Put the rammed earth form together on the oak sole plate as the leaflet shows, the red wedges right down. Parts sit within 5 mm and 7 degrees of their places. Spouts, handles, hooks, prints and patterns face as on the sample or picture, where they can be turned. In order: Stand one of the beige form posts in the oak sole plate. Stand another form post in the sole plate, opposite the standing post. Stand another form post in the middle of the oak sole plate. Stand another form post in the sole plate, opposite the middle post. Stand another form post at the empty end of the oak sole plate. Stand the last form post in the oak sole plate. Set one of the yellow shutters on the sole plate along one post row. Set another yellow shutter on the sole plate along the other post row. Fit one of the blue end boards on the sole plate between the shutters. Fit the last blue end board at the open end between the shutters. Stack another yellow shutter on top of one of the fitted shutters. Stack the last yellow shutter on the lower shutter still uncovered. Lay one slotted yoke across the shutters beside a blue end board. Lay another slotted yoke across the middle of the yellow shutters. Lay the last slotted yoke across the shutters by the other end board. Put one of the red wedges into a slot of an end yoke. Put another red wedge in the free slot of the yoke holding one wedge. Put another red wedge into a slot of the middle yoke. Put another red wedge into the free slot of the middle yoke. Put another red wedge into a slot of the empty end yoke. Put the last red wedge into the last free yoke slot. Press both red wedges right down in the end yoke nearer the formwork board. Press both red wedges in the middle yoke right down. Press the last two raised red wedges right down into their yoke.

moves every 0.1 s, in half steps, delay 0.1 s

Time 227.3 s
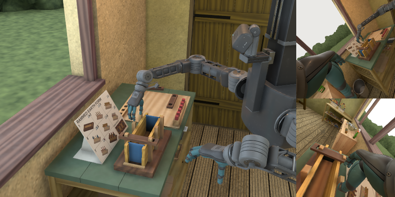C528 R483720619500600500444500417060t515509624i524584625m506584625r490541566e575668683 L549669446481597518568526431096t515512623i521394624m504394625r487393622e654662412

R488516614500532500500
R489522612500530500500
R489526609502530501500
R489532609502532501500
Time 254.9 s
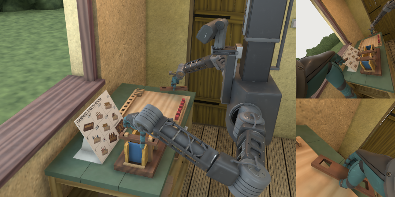C528 R548760788486599499494500600038t515519624i524572626m507572625r490542556e613671706 L493669492489597524539526412096t515512623i521394624m504394625r487393622e579661423

B491501503
hold
hold
hold
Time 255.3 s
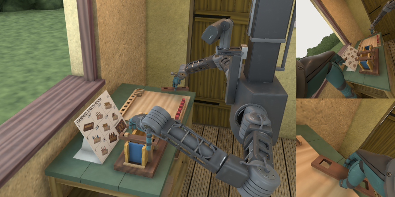C528 R548760787486599499494500600038t515519624i524572626m507572625r490542556e615671706 L494669491489597524540526412096t515512623i521394624m504394625r487393622e582661422

hold
hold
hold
R492492476500498500500
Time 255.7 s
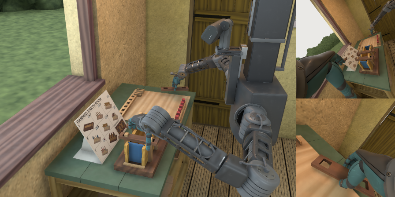C528 R548760787486599499494500600038t515519624i524572626m507572625r490542556e615671706 L494669491489597524540526412096t515512623i521394624m504394625r487393622e582661422

R484484447500492500500
R474476422500482500500t503522495m499490497r500501500
R470472407500470500500
R467470400500454500500
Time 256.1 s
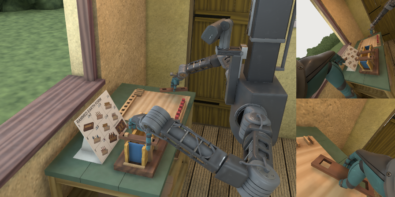C528 R544755772486599498482499598038t516519624i524572626m506572625r490543556e624666705 L495669491489597524540526412096t515512623i521394624m504394625r487393622e582661422

R467470400500442500500
R468470398498436499500
R466470397498434499500
R465472399498434499500e528494494
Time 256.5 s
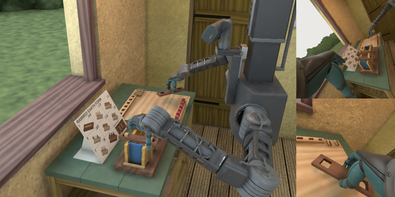C528 R537749750489599492441500581038t516519624i524572626m506572625r490543556e634662704 L495669491489597524540526412096t515512623i521394624m504394625r487393622e582661422

R465472399498434499500
R466472397500434500500
R466472397500434500500
R465472399498434499500
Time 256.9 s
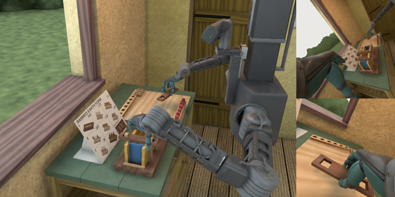C528 R531743729494599489411500545038t516519624i524572626m506572625r490543556e637661703 L495669491489597524540526412096t515512623i521394624m504394625r487393622e582661422

R464472398498434499500
R465472396498434499500
R465472396498434499500
R465472396497434501500
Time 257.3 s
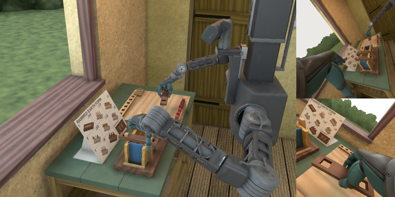C528 R525737707501599487400501498038t516519624i524572626m506572625r490543556e634662704 L495669491489597524540526412096t515512623i521394624m504394625r487393622e582661422

R463472395497434501500
R465474396498434499500
R465474396500434500500
R465474396500436500500t501522494
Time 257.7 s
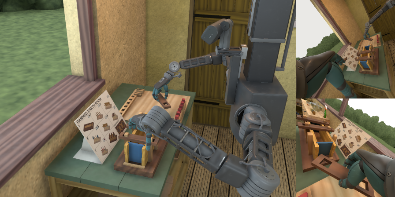C528 R518731685507599488412500452038t516519624i524572626m506572625r490543556e622665706 L495669491489597524540526412096t515512623i521394624m504394625r487393622e582661422

R466474395498436499500
R466476395498436499500
R466478395500436500500e403508492
R466480395500442500500e403500485
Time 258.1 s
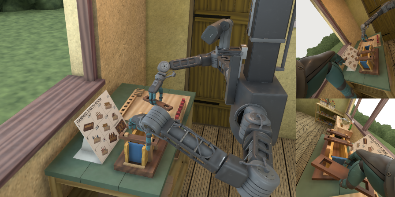C528 R511726662512599493444500417038t515519624i524572626m506572625r490543556e604668705 L495669491489597524540526412096t515512623i521394624m504394625r487393622e582661422

R466480397500450500500
R471488405498464499500
R473494416498476499500
R482500439
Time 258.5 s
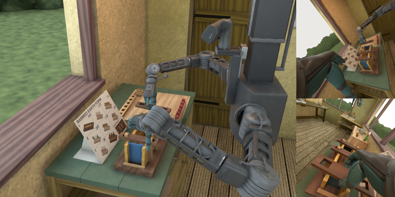C528 R505723641514599496472500404038t515519624i524572626m506572625r490543556e586669700 L495669491489597524540526412096t515512623i521394624m504394625r487393622e582661422

R487504461500496500500
R495504482
hold
hold
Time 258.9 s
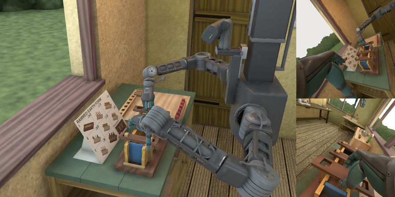C528 R504724637514599496472500404038t515519624i524572626m506572625r490543556e582670698 L495669491489597524540526412096t515512623i521394624m504394625r487393622e582661422

hold
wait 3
R498512499
R499522497498498499500t500522495
R499526497
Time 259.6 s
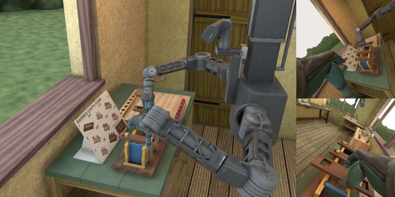C528 R504726637514599496472500404038t515519624i524572626m506572625r490543556e582670698 L495669491489597524540526412096t515512623i521394624m504394625r487393622e582661422

R498522499
R499526502
R500530500
R500530500
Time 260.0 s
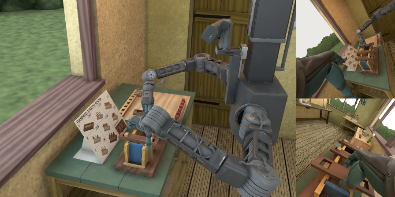C528 R503732637515599495473500404038t514519624i524572626m506572625r490543556e581672698 L495669491489597524540526412096t515512623i521394624m504394625r487393622e582661422

R500524500
R500512500
R500504500
Rt503522495
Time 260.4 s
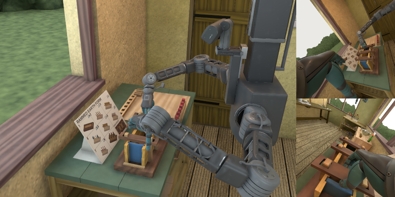C528 R503735637514599495473499404038t514519624i524572626m506572625r490543556e581674697 L495669491489597524540526412096t515512623i521394624m504394625r487393622e582661422

hold
hold
Rt501511498i499494499m500495499
Rt499500500i500499500m500500501
